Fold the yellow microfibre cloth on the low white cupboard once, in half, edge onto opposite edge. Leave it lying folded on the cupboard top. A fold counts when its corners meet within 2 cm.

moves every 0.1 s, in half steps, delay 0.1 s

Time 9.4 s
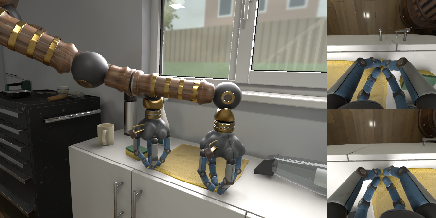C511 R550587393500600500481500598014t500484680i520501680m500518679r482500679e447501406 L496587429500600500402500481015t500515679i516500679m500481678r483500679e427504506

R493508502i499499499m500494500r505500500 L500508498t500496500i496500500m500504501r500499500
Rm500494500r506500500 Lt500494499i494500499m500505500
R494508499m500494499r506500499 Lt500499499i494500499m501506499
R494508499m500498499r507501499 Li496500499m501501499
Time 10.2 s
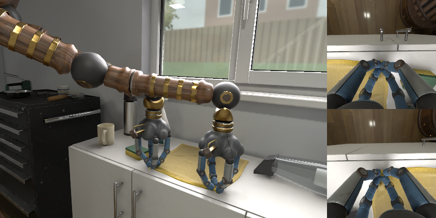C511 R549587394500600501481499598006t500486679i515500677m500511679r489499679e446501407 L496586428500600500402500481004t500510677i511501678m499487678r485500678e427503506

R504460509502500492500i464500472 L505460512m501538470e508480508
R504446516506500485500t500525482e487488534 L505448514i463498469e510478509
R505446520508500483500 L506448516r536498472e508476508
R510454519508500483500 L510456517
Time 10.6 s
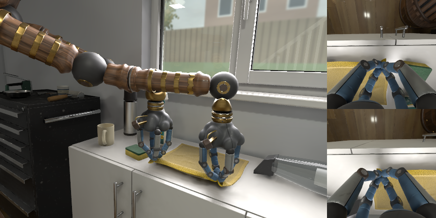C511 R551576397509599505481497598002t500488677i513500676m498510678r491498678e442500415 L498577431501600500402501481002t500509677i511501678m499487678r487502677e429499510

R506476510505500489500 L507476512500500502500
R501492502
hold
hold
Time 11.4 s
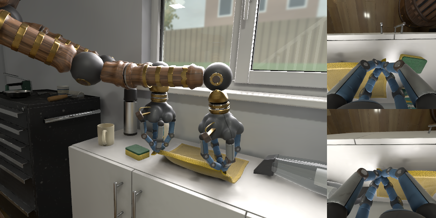C511 R555571402520597511480493598002t500488677i513500676m498510678r491498678e439500420 L501571435500600500402500481002t500509677i511501678m499487678r487502677e430496512

R526480544513502472500 L527484540507500498500
R531494549514502468500 L530494545516502496500
R535506552516502467500e478516515 L533504549524504496500e518472478
R538518555516502469500e479518509 L535516550526502494500e518476469
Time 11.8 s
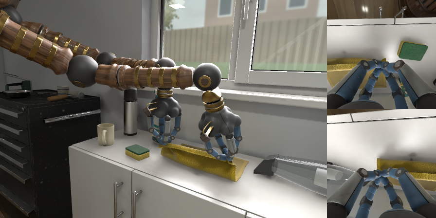C511 R563569413541589521480487597002t500489677i513500676m498510678r491499678e432503426 L508570446502599511402504483002t500509677i511501678m499487678r487502677e432491511

R539526557516504469500e481526502 L537526550527502492500e514486466
R538536555516504469500e485530494 L533536549526504494500e512496462
R535538552513502472500r537501469 L532536547522504495500e509500463
R528534544510502478500 L527534540516502496500
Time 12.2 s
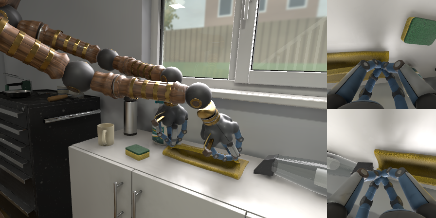C511 R572576426559576529478480596002t500489677i513500676m498510678r491499678e428508426 L517577457507596528402511486002t500508677i511501678m499487678r487502677e434489504

R522530534506502485500 L520530534511500497500
R517522525 L514524526
R512514517 L508516518
R506506508500500498500 L502510509
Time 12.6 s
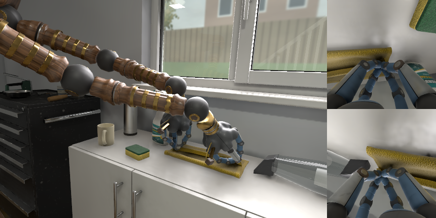C511 R577581433563571530477479595002t500489677i513500676m498510678r491499678e429510423 L522582464508594533402513487002t500508677i511501678m499487678r487502677e434490502

hold
L494500499
hold
R500500498 L496500501
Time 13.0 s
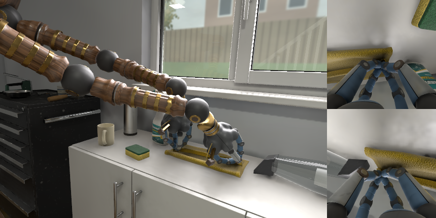C511 R577581433564571531477479595002t500489677i513500676m498510678r491499678e429510423 L522582464508594533402513487002t500508677i511501678m499487678r487502677e434491502

R506500508 L501500506
R513498515 L507500514
R514498518 L508500516
R513496515m502462469r536501470 L505500514i463499470m501537471r535498473
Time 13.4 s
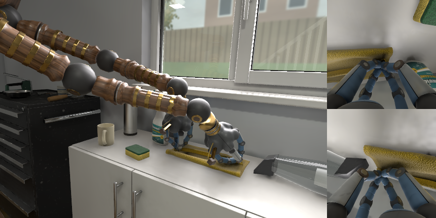C511 R579582436564571531477479595002t500489677i513500676m498510678r491499678e432509422 L524582467508594533402513487002t500508677i511501678m499487678r487502677e434490502

R509494506t500517488i476500483m502473479r526501479 L500498508t500484488i473499479m501527480r525498481
R505494497t500501497i494500496m502495493r504501494 L495498505t500501497i495499493m501507493r506498494
R506494493t500489501i509500502m502511500r487501500 L490498506t500514501i511499500m501492500r491498501
R508494492t500487502i511500503m502514501r484501502 L490498508t500516503i513499502m500490502r488498503
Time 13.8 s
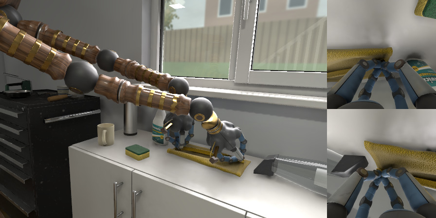C511 R581581437564571531477479595007t500486676i514501676m500513676r489499676e434507420 L524582468508594533402513487008t500512675i514501677m500485676r486502676e434490503

R510496494t500488503i511499504m501513503 L495498513i513499503m500489503r487498504
R511496499t500496501i505500502m500507502r493500502 L500498518t500504502i507500502m500494502r493499502
R515494506m500501500r499500500 L508498527i501500500m500498500r498500500
R516494510 L514496534t500499500m500501500r501500500
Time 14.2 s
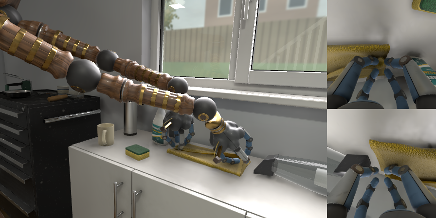C511 R585580437564571531477479595029t500475679i524500679m500524679r476500679e438505417 L525582473508594533402513487029t500524679i525500679m500475679r475500679e434490505

R516494512 L519496540e503490495
R513496514 L521498540500500498500r501500500
R511496515 L522496536
R507492512 L519494530
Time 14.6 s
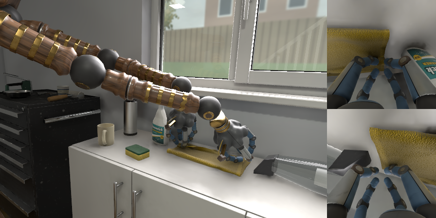C511 R589580441564571530477480595028t500476679i524500679m500524679r476500678e443502413 L530582482508594533402513487028t500524679i524500679m500476679r476500679e434489506

R504484509 L514486520
R499478504 L505476512
R491462494e501486513 L494460499
R483444484e488486532 L487446486
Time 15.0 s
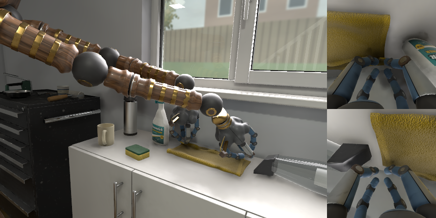C511 R590576441564571531477479595028t500476679i524500679m500524679r476500678e442500415 L532577484508594533402513487028t500524679i524500679m500476679r476500679e434486508

R471430474 L479432470
R464424464 L473426458e507468506
R459430457 L469432449
R457440456 L470440447
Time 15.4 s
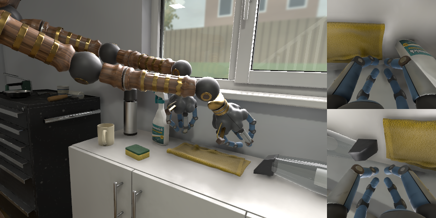C511 R583560435564570531477479595028t500476679i524500679m500524679r476500678e434500427 L527562476509594533402514487028t500524679i524500679m500476679r476500679e435480512

R464460462e485498519 L474458454
R476476473 L481476469
R487488486 L490490483
hold
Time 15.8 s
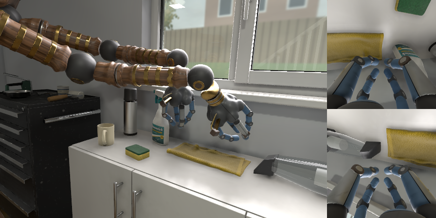C511 R577554429564571531477479595028t500476679i524500679m500524679r476500678e430500431 L523556469509594533402514487028t500524679i524500679m500476679r476500679e436478511

L498498500
hold
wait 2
L499496498
R499496498
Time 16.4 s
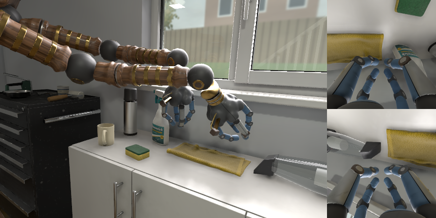C511 R577554429564571531477479595028t500476679i524500679m500524679r476500678e430500431 L523556469508594533402513487028t500524679i524500679m500476679r476500679e436478511

hold
L496498499
hold
hold
R505502514 L509502515
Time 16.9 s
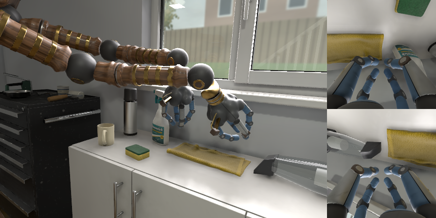C511 R577554428564571531477479595028t500476679i524500679m500524679r476500678e430500431 L523556469508594533402513487028t500524679i524500679m500476679r476500679e436478511

R511508530 L519508530
R518522537 L523524539
R520538538 L525540541
R516550535e526500471 L521552538e501518480
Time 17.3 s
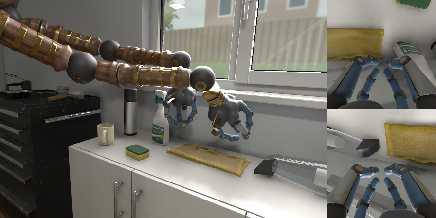C511 R581558435564571531477479595028t500476679i524500679m500524679r476500678e433500428 L527560476508594533402513487028t500524679i524500679m500476679r476500679e435480510

R511558530e525502467 L517560531e503520478
R509562523e526510461 L515566524
R506564518e528512455 L510566519
R503558511e528510455 L505558512
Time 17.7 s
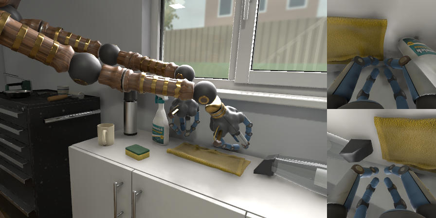C511 R584571442564571531477479595028t500476679i524500679m500524679r476500678e436501422 L532574482508594533402513487028t500524679i524500679m500476679r476500679e435485506

R499550506e525508459 L502550509
R497538503 L499536504
R496524499 L498524501
R497512497 L498510500
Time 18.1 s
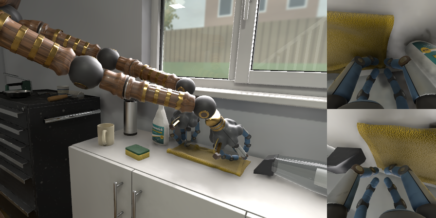C511 R585582444564571531477479595028t500476679i524500679m500524679r476500678e439503417 L533584484508594533402513487028t500524679i524500679m500476679r476500679e435489502

R501502494
R506500491
R511500488 Li503500502
R512498486i502498500
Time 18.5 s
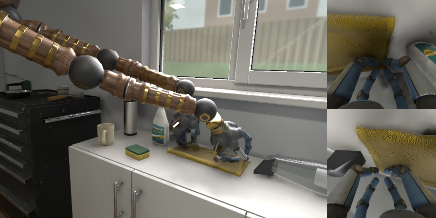C511 R586583443564571531477479595028t500476679i523502679m500524679r476500678e441503414 L533585484509594533402514487028t500523679i522500678m500476679r476500679e435489502

R512498486i502497500 Lt500501500i504501502
R509498490i502496500
R504496491i502496501 L496500501
R499490494i502496501 L496492501i505501503
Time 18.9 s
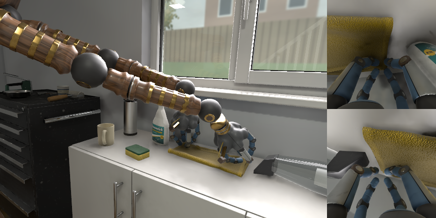C511 R590583441564571531477479595028t500476679i523502678m500524679r476500678e445501409 L533585484509594533402514487028t500524679i522500678m500476679r476500679e435489502

R498478493i502496501 L496480499
R495460495 L495460497i505501502
R489442493i500500501 L494438492i502501501
R480426483i499502500e481486543 L486422480i499500499
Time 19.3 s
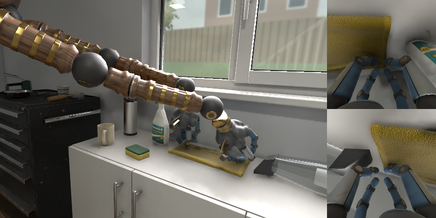C511 R590577440564571531477479595028t500476679i525498679m500524679r476500678e442501415 L533579484509594533402514487028t500524679i527500680m500476679r476500679e435486506

R467420473e475486550 L476418465i497500499
R459422465e471494544 L470420455
R454428460e472498536 L467428451i498499499
R460444461e479498526 L470444455
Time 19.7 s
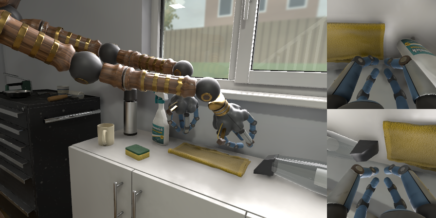C511 R583560433564570531477479595028t500476679i524500679m500524679r476500678e433500428 L528562476509594533402514487028t500524679i524501680m500476679r476500679e435479511

R468460470 L474460463
R483480484 L485478478
R495492495
R498498500
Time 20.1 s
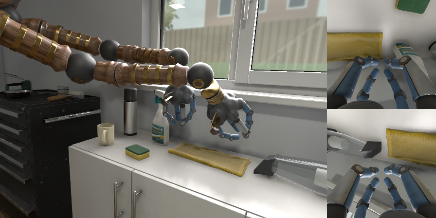C511 R577553428564571531477479595028t500476679i524500679m500524679r476500678e430500431 L524555470509594533402514487028t500524679i524500679m500476679r476500679e436478511

hold
hold
hold
hold
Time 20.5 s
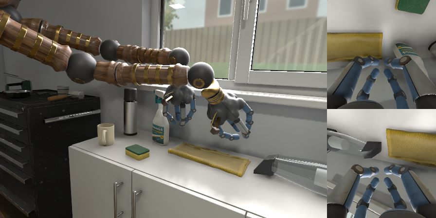C511 R577553428564571531477479595028t500476679i524500679m500524679r476500678e430500431 L524555470508594533402513487028t500524679i524500679m500476679r476500679e436478511

hold
hold
hold
hold
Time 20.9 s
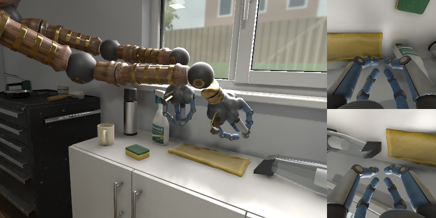C511 R577553428564571531477479595028t500476679i524500679m500524679r476500678e430500431 L524555470508594533402513487028t500524679i524500679m500476679r476500679e436478511

hold
hold
hold
hold
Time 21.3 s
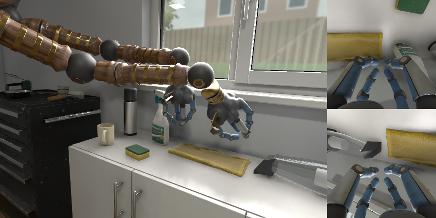C511 R577553428564571531477479595028t500476679i524500679m500524679r476500678e430500431 L524555470508594533402513487028t500524679i524500679m500476679r476500679e436478511

done
